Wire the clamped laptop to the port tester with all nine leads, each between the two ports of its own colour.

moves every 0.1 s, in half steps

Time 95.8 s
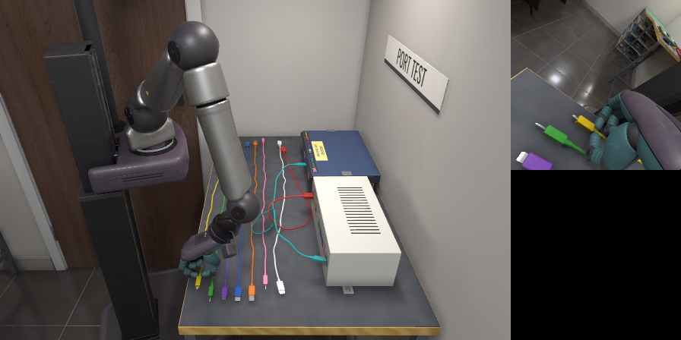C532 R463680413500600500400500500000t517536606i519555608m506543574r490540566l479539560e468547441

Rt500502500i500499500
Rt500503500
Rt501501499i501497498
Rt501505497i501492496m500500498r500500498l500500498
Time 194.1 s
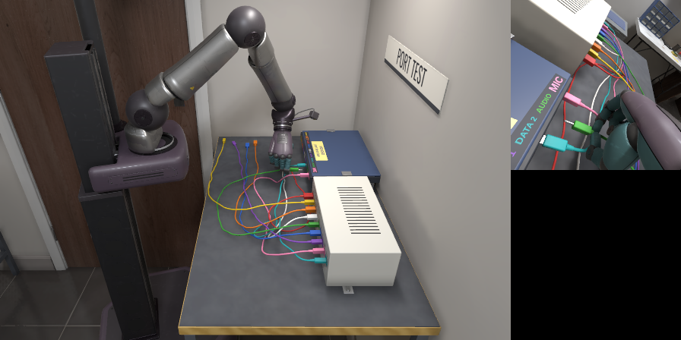C532 R523667514504600499488500401000t517536606i520550608m507544563r490542556l478541551e493548495

hold
hold
R506498498500502496500
R514498495500504494500
R518498497500504494500
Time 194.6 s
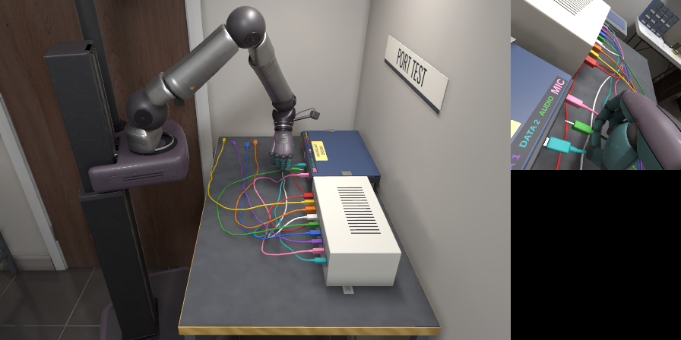C532 R525667514506600499486500401000t517536606i520550608m507544563r490542556l478541551e493548495

R518498497
R516498499
R512498497
R508498497
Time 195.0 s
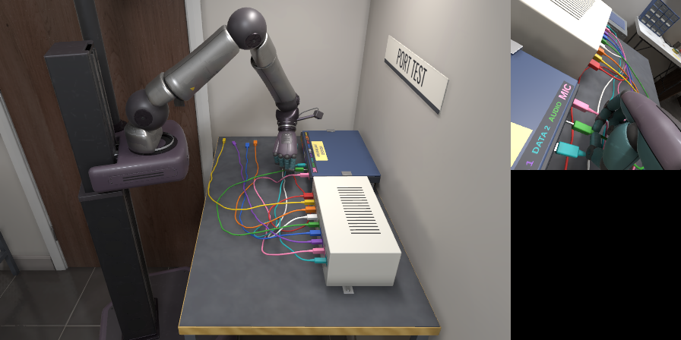C532 R528667514507600499486500401000t517536606i520550608m507544563r490542556l478541551e493549495

hold
hold
hold
R504498502t503518489i504484487r500501501
R510498503t504525482i505478480
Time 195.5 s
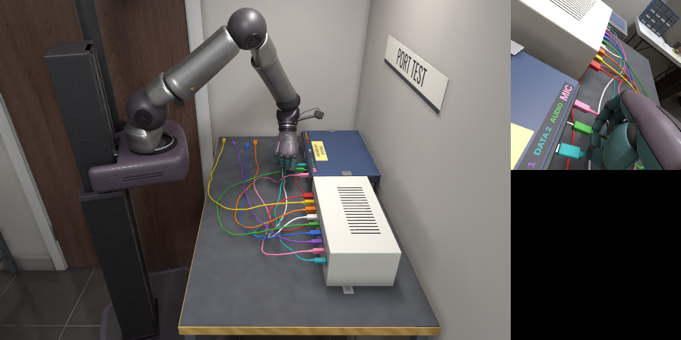C532 R528667514507600499486500401000t517536606i520550607m507544563r490542556l478541551e494549495

R516498503t504526482r500501500
R520498500i506478480m500501500
R522498498
R524498498t505525481i506477479
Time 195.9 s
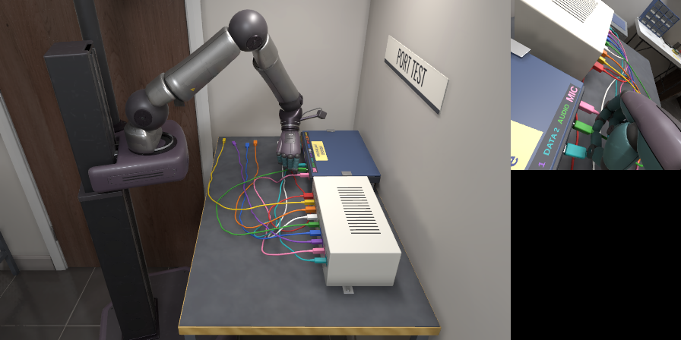C532 R531667514506600499486500401000t516538606i519550608m507545563r490543556l478541551e494551495

R522498498i506476478
hold
hold
hold
R504498500t505522484i506478481m500500499l500501500
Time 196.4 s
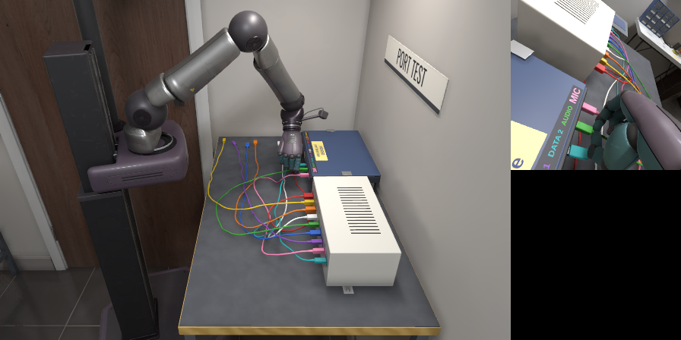C532 R532667514506600499486500401000t516538606i519550608m507545563r490543556l478541551e495551495

R496498498t505520486i505480483
R496498498t503515491i503487489m500500502r500499501l500499501
Rt502504497i500501496m500499504r500500504l501498505
Rt502495501i499511499m500497508r500498505
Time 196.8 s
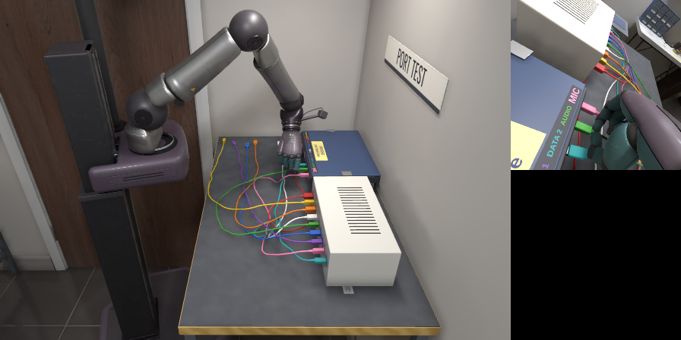C532 R531667514507600499486500401000t516538606i519551608m507545564r490542558l478541552e494551495

Rt502493502i499512500m499499509r500498508
Rt502492502i499512501
R498496496t501495500i499509501l500500502
R492480499t500497499m500500502r500500502
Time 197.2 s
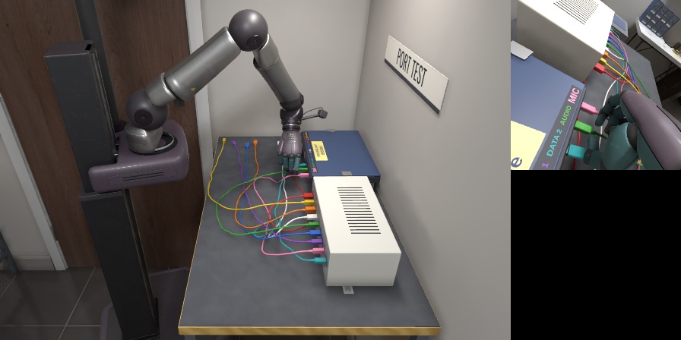C532 R531667514507600499486500401008t518530607i518564607m506544573r490540565l478540556e494550495

R485464507500496502500t500499499i499503501
R484462525501486508500t500501499i500498500l500500502
R491476541501478512500t499502500i500497500
R501504540501480512500
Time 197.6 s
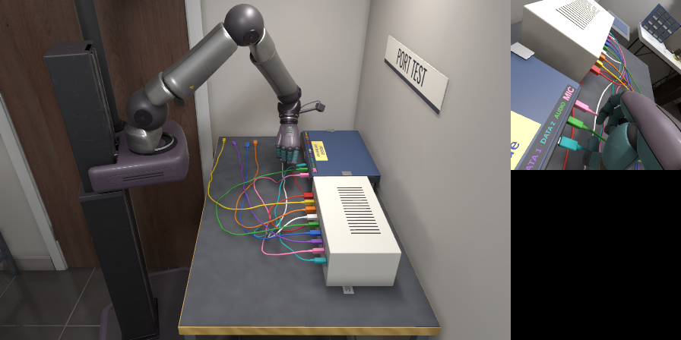C532 R529661518503600499492500400009t518530606i518565608m506543574r490540566l478540559e492547496

R506526530501486508500i500498500l501499501
R505534514
R502530504
R500518500
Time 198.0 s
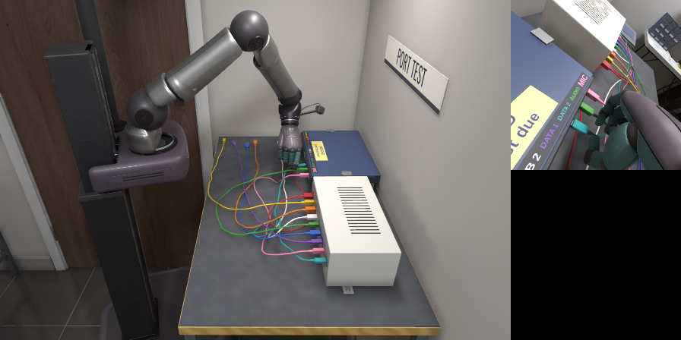C532 R530666522500600499498499400007t517531607i518563608m506543574r490540566l479539560e495552498

hold
hold
Rt500503500i500496501
hold
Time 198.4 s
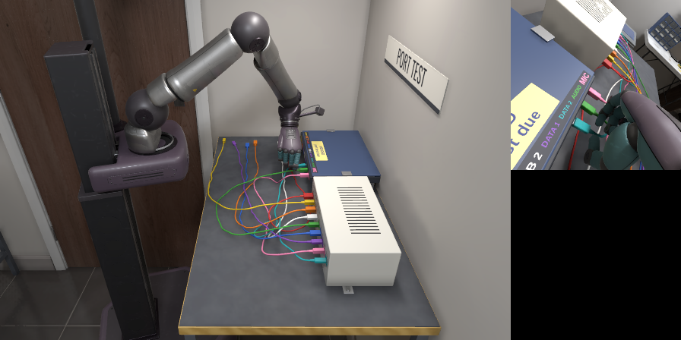C532 R530667522500600499498499400005t517533607i518562608m506543574r490540566l479539560e495552498

Rt500503500i500495500
Rt501503500i501494500
hold
Rt500502500i501494500
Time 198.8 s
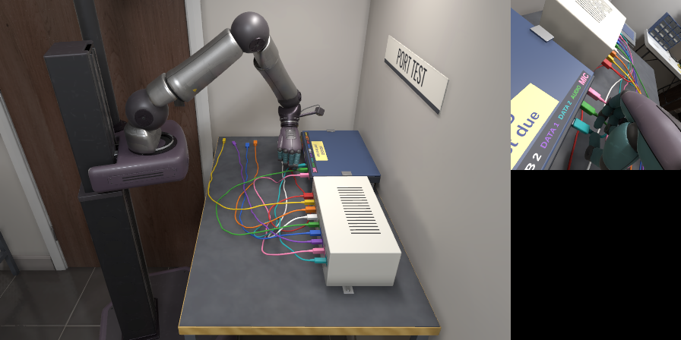C532 R530667522500600499498499400000t518536607i518558609m506543574r490540566l479539560e495552498

R500502500502498500500t500497500i501494499
Ri501493499
hold
Ri501494498
Ri501493498
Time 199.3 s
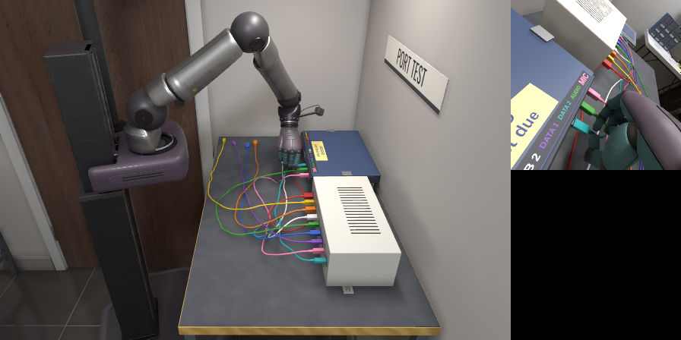C532 R530667522500600499499499400000t518533607i519553609m506543574r490540566l479539560e495552498

Ri501495498
Rt500504498i500498498r500500499
Rt501508497i501496497m500500497r500500497l500500498
Rt501511495i502493495l501500497
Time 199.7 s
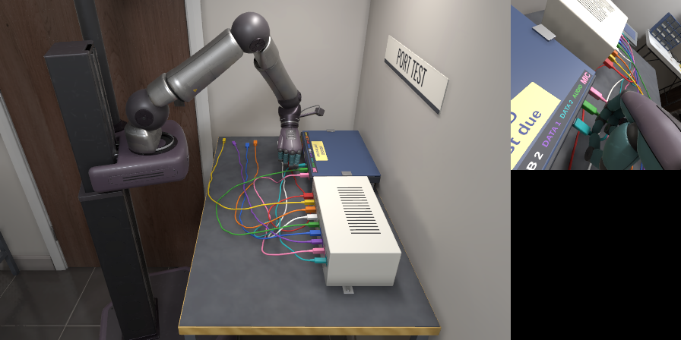C532 R530667522500600500499500400000t518535606i520549607m506543574r490540565l479539559e495552498

Rt501509495i502493495m500500497r500500497
Rt501511495i502491494m500500497r500500497l501501497
Rm500500497r500500497
Rm500500497r500500497l500500498
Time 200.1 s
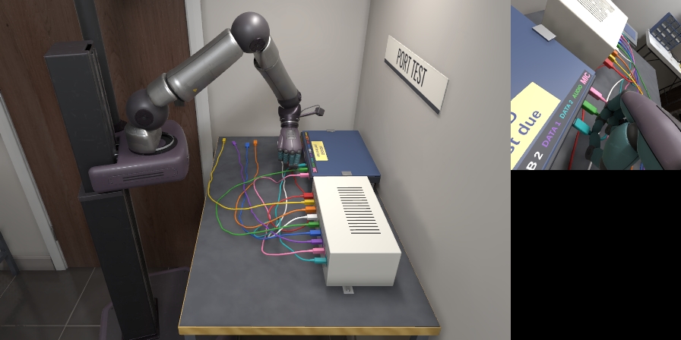C532 R530667522500600500499500400000t518537606i520548606m506543569r490540562l479540555e495552498

Rt501510495i501494495m500500497r500500497l500500498
Rt501510495i502493495m500500497l500500498
R500496500502500500500t501511495r500501498l500501498
R504494504504500500500t501511494i501492494m500501499r500502499l500501500
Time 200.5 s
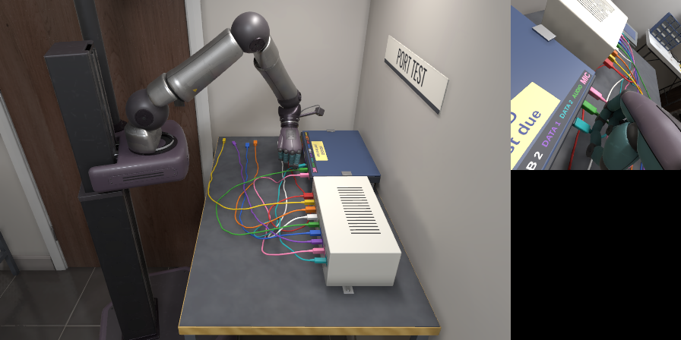C532 R530667522500600500499500400000t518538606i520549607m506543566r490540559l479540553e495552498

R508494505506500500500t501512494i502491494m500501500r499502500
R512494505506500500500t501512493i502490493m500500501
R516496503m500501500
R518498499t501506496i501495496m500500497r500501497l500501498
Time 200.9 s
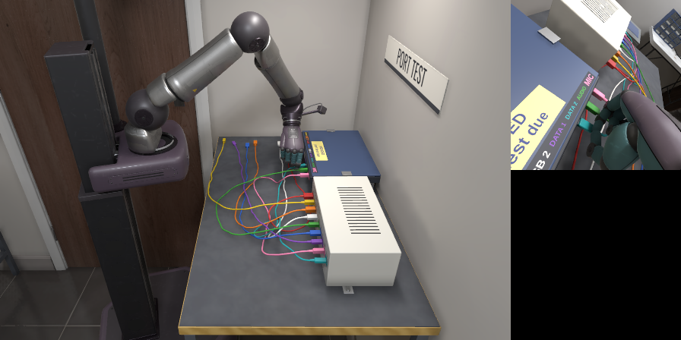C532 R532666523500600503499503400000t518539606i520549607m506544566r490542559l478541554e495552497

R514498497t500501499i500500499
R508498497t500500499i500501500m500500498r500501498
Ri500501500m500500501r500500501l501499501
Rt500500499m500500503r500499502l501499502
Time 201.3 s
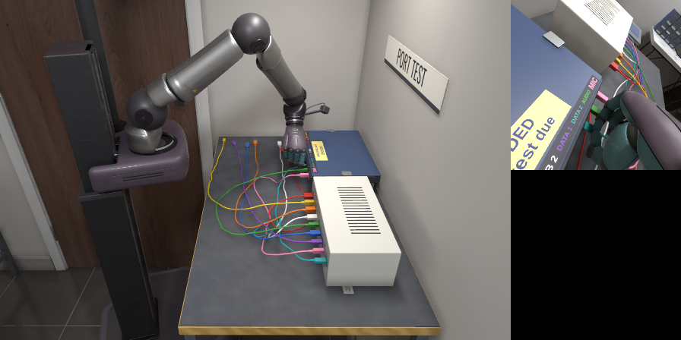C532 R534666523500600503499503400000t517538605i520550607m506544564r490543557l478541552e496553497

Rm500500503r500499503
Rm500500503l500500502
R496488498498500500500t501508496i501493496r500500502l500499502
R494476498494500500500t502515491i502487491
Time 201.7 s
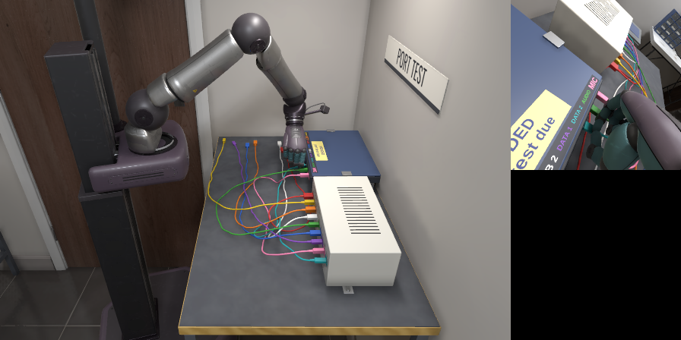C532 R534666523500600503499503400000t517538605i520550606m506544567r490542560l478541554e496552497

R488472497482500499500t502511494i502492494m500499502r500500501
R480480496470500500500t501501498i500504499m500499504r500500502l500500502
R474488496462500501500t500492501i498513502m500500505l501499503
R474492496460500501500t500490502i498515502m500500505r500500502
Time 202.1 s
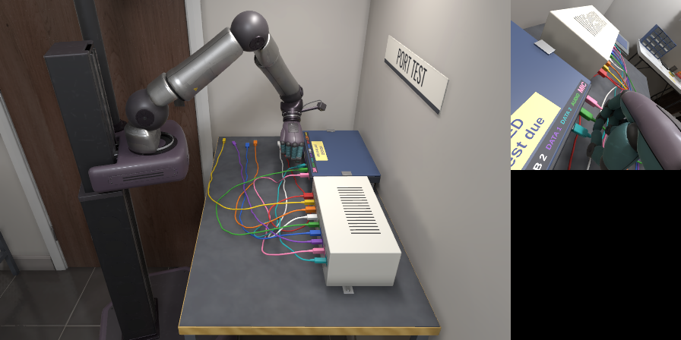C532 R531662522499599488499488401000t518538604i520553605m506543571r490541562l478540557e495553503

R478494496466500499500m500500502r500500502l501499503
R484496495474500500500t500497501i499505501m500500502r500500502
R490498497i500501500r500500502
Ri500499500
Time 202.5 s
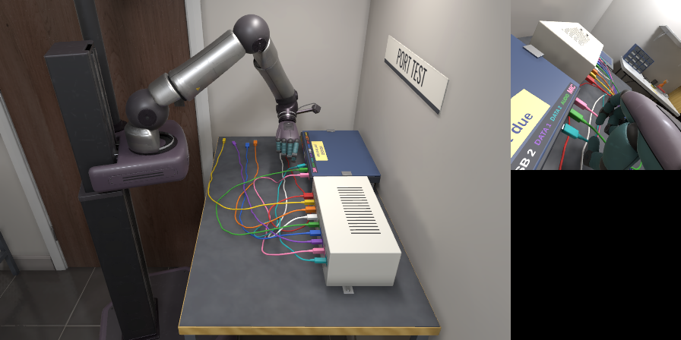C532 R528661521499596472499472404009t517530606i518565608m506544574r490541564l479539559e496556510

R498500498498500500500r500499501
Rr500499501
hold
R498498498
hold
R498498496t500501500
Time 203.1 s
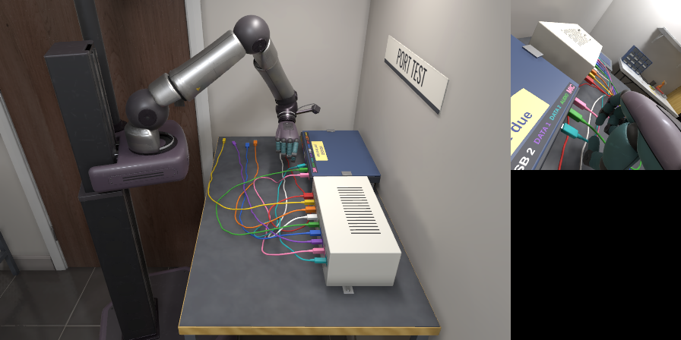C532 R528661521499596471499471404008t517530606i518564608m506544574r490540566l479539560e496556511

hold
hold
hold
R504508502
R510518503498498500500
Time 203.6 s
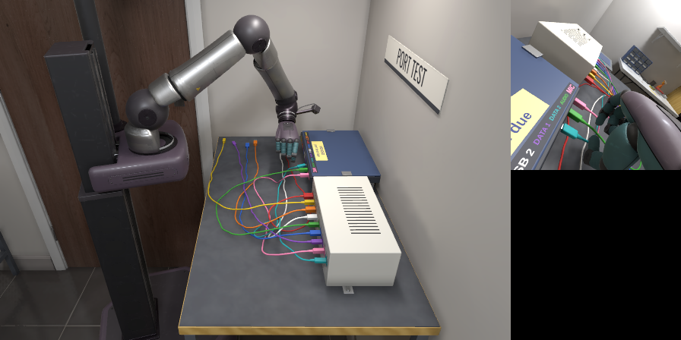C532 R528662521499596471499471404007t517531606i518564608m506544574r490540566l479539560e496556511

R512526503
R510526501496496498500
R504524498498498498500
R502518496
